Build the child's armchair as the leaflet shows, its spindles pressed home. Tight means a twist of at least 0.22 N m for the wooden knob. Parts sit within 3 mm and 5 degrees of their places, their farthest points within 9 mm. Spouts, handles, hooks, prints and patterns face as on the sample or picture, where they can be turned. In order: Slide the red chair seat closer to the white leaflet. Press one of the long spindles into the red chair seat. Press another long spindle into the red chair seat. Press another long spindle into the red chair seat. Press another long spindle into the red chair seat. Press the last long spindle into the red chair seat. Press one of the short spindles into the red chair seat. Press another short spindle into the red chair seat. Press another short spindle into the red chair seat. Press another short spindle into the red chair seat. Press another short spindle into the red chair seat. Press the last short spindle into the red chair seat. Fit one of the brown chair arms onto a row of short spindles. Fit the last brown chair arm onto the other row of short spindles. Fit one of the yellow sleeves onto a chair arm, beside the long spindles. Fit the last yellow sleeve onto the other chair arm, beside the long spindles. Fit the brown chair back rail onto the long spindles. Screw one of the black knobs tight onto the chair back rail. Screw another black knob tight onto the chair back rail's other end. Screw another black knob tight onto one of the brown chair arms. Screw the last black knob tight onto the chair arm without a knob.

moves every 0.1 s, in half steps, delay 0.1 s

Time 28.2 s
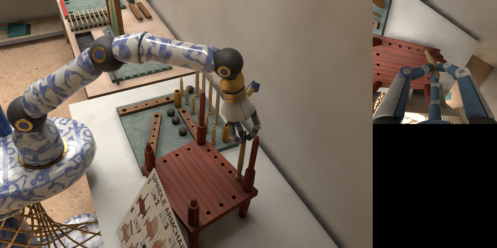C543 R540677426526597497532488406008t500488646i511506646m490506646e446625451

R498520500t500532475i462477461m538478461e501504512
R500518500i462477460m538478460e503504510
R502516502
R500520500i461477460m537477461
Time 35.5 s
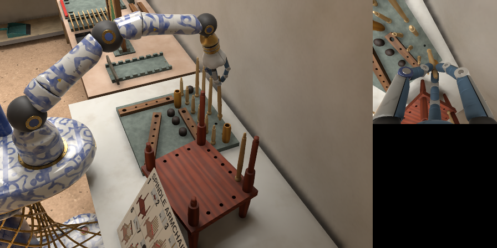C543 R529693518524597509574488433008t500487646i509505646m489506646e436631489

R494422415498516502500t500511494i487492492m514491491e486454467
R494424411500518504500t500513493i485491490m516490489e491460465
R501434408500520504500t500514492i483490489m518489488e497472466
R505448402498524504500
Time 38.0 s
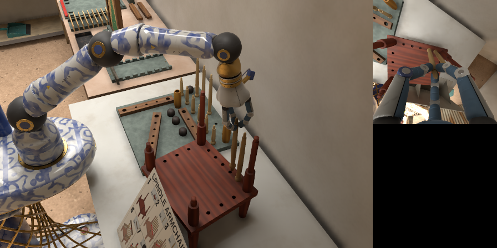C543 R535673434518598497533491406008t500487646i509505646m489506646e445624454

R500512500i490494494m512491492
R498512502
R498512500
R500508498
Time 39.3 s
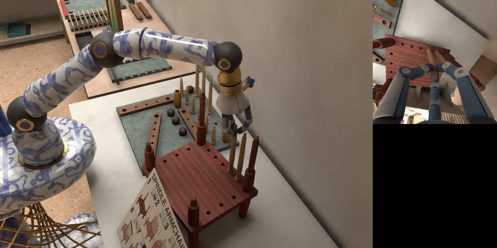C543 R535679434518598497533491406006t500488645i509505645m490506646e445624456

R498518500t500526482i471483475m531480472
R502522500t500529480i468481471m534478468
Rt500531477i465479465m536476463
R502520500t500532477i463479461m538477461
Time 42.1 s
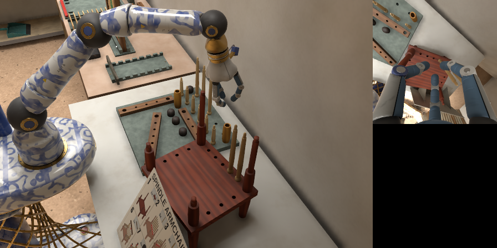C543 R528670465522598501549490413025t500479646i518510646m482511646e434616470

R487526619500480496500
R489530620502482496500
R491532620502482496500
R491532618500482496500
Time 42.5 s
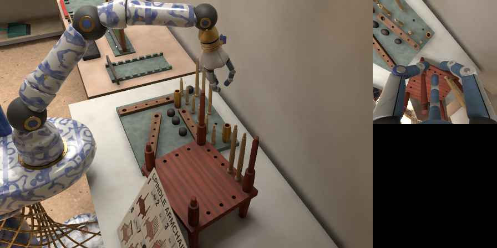C543 R526677492524597505561488421026t500479646i518510646m482511646e430617480

R491532618500484496500
R491532618502484496500
R493532618502484494500
R493532618502484494500
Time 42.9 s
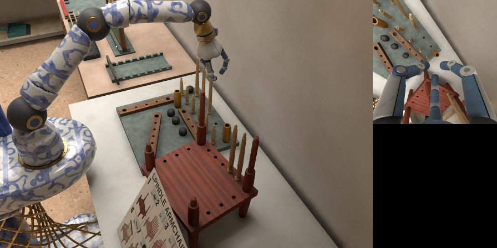C543 R525684519527596508569486429026t500479646i518510646m482511646e430624489

R491532616502484496500
R493536598500486496500
R494540580500488496500
R496536550502492498500
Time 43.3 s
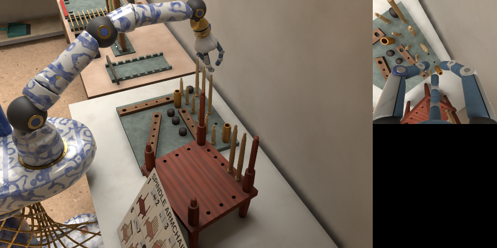C543 R523692541529595510576484437026t500479646i518510646m482511646e433635497

R500530522
R502520506
R500510502
hold
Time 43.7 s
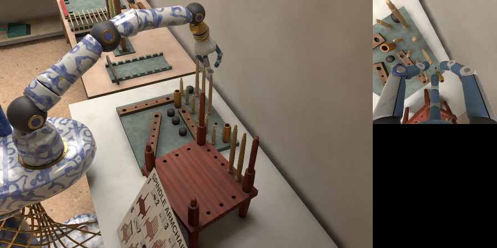C543 R523697544528595512577484438026t500479646i518510646m482511646e434638499

R500500498
hold
hold
hold
R500510500
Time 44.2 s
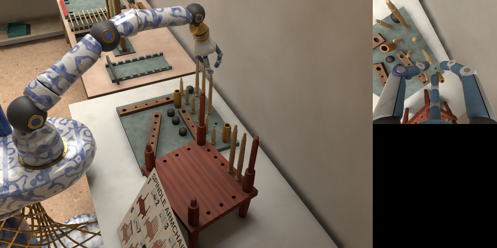C543 R523697544529595512577485438026t500479646i518510646m482511646e433638498

R500520500
R500528500
R500534498
R500538498
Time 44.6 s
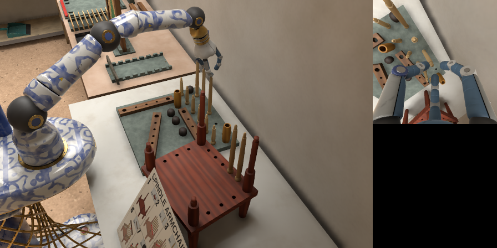C543 R523702544528595512577485438026t500479646i518510646m482511646e433639499

R500536500t500502500i499499500m502499500
R500534500t500504500i497498500m504498500
R498528500e495508510
R500516500t500504500i496498500m504497500
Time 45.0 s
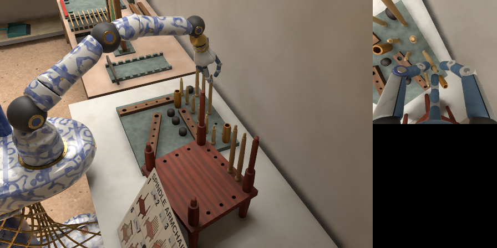C543 R523710544528595512577485438021t500482646i516509646m484510646e433641501

R500506500t500504500i496498500m504497500
Rt500504500m504497500
Rt500504500i496498500m504498500
Rt500502500i496498500m502499500
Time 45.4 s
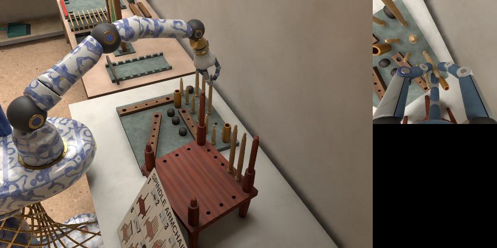C543 R523711544528595512577485438012t500486647i513507647m488507647e433641501

Rt500503498i496498497m505497497
Rt500508495i489494493m512493492
Rt500513493i483490489m518490488
R500498500t500514493i483490489m518490488
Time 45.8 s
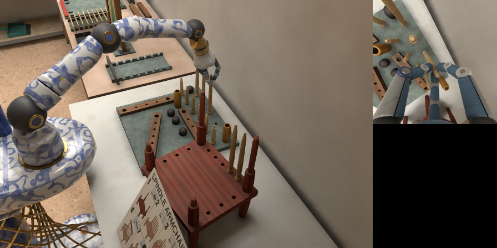C543 R523711544528595512577485438008t500488646i511506646m490506646e433641501

R500492500t500513493m517490489
R500482498
R500468494
R503456486
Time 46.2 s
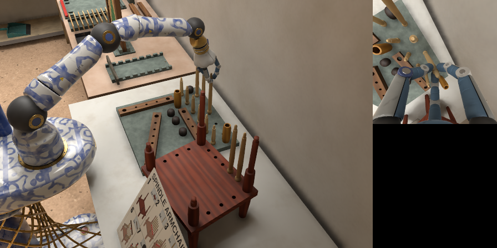C543 R523708544528595512577485438008t500488645i511506646m490506646e433640500

R507446464500504500500
R508442442500510502500
R512440421500512502500
R515440405500514502500
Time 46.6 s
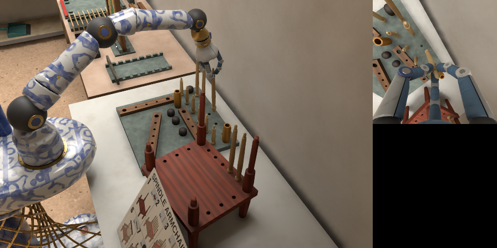C543 R525695532529595510574485434008t500488645i511506645m490506646e432631495

R516440397500516502500
R516440397498516502500
R514446395498514502500
R514452393500510502500
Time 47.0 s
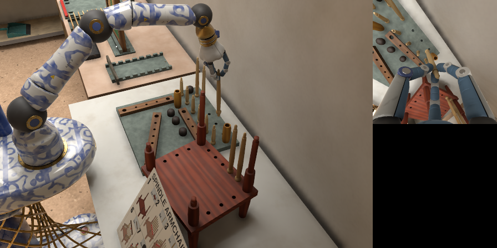C543 R528682508529596507565486426008t500488645i511506645m490506646e431622486

R510458390500508502500
R506464386498508502500e499476462
R502468386498510502500e501480464
R502472386500514502500e503482462
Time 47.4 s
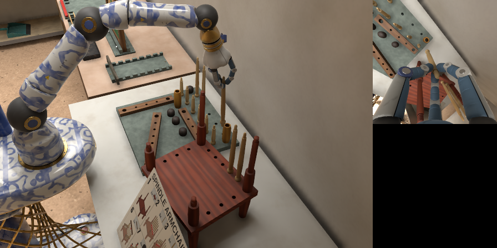C543 R529674483528596505561487422008t500488645i511506645m490506646e431616476

R501474384500522504500
R499478384498528506500
R498480388498530504500
R500484394498530504500
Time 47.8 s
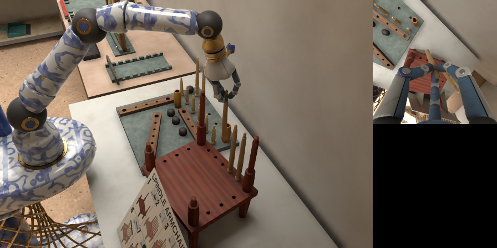C543 R529669457525597500545488411008t500488645i511506645m490506646e433614468

R498496414500524504500
R500510440500516502500
R498518468498508502500m516489489
R499518488498504500500
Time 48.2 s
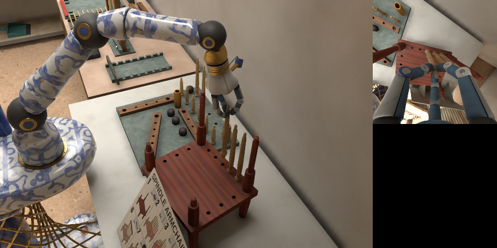C543 R529671443523597496533489406008t500488645i511506645m490506646e435615463

R500514498
R500506502
R500502502
hold
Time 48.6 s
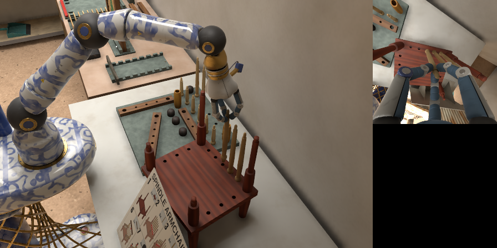C543 R529673443523597496532488406008t500488645i511506645m490506646e435615464

hold
R500504498
R500508498
R500512500
R498512500
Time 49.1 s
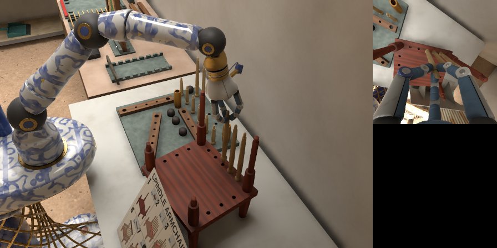C543 R529674442523597496532488406008t500488645i511506645m490506646e435615464

R498512500
R500510500
R500510500
R500510500
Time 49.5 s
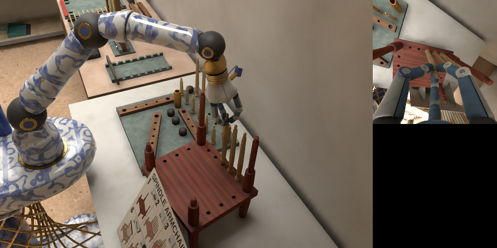C543 R529677442523597496532488406008t500488645i511506645m490506646e435615464

R500506502
hold
R500500500
hold
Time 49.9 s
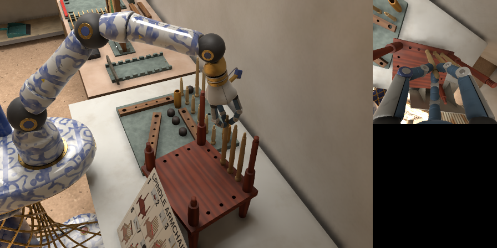C543 R529678443523597496532488406008t500488645i511506645m490506646e435615465

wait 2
R500506500t500522487i475485480m527483479
R500514500t500531476i464479464m537478462
R500516500t500532476i464478463m537478461
R498516500
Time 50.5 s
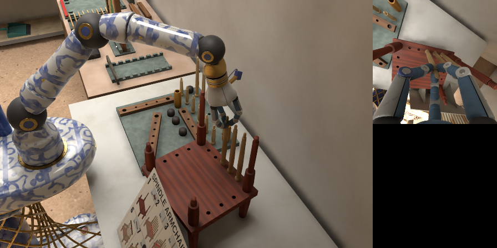C543 R529680442523597496532488406006t500489645i510506645m491505645e435615465

R498516500i463478463m536477462
R502522500500500502500
hold
R502520500m537478462
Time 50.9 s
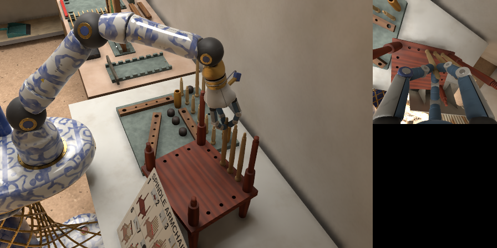C543 R528681443524597496532488406006t500490644i511506645m491506644e435615465

hold
hold
R502512500
R502506500
R502500500
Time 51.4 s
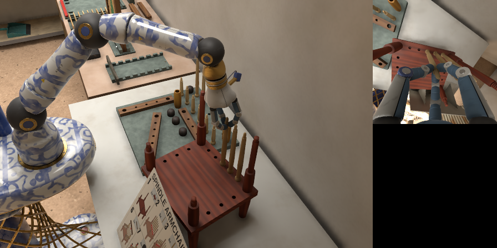C543 R528680443523597496532488406006t500490644i511506645m492506645e435615465

R500496500
R500496498
hold
R500496500
hold
Rt500524484i470482474m530482473
Rt500509495i488493493m512493493
Rt500499500i500500501m500500501
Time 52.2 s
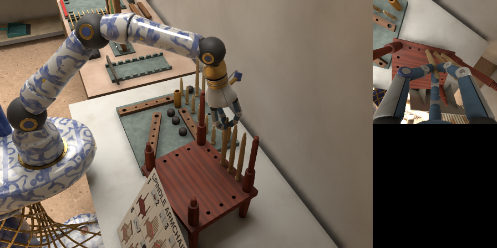C543 R529680443523597496532488406007t500489645i511506645m491506645e436616465

R500492500t500499500i501501500m500501500
R500482500t500499499i501501499m499501499
R498464500t500499500i501501499m499501499
R496450504t500500499m500500499
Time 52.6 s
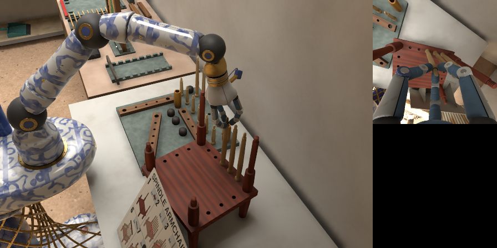C543 R529676443523597496532488406011t500486645i512507645m489508645e435615464

R491444517500496500500t500496500i504502500m495502500
R485446537502492498500t500494501i505502501m494503501
R481462567504486496500t500494502
R479482593504478496500i503502501m496501501
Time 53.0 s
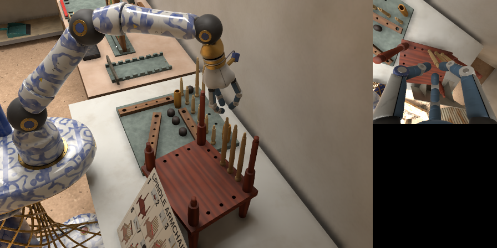C543 R526665451525597499538489408022t500481646i517509646m484510646e430611465

R484500609504470496500t500498501e470486532
R487512615506468494500e474492532
R487518617506468494500m499501500
R487518617506468494500
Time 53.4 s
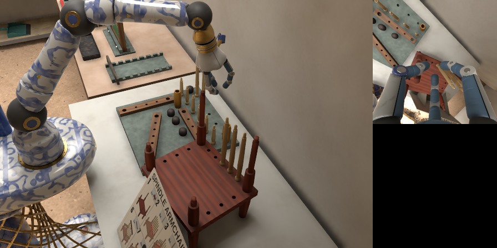C543 R523667477528596508558490419026t500479646i518511646m482510646e424609472

R487522617506472494500
R487528617506478496500
R489530618504486498500
R491534616502490498500
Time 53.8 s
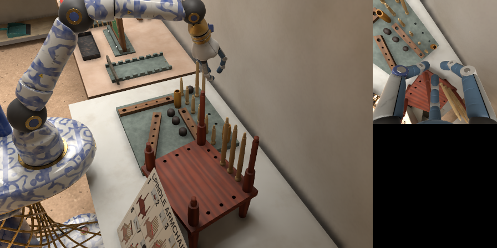C543 R520672503528595516570491430026t500479646i518511646m481511646e423611479

R491538616502492498500
R490538614502494498500
R490536614502494498500
R489536616502492498500
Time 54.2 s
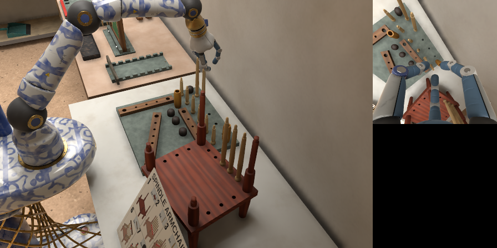C543 R518681529528594518574491434026t500479646i518511646m481511646e425619490

R492538614502492498500
R492538610504494498500
R493540596504494498500
R495542574502494498500
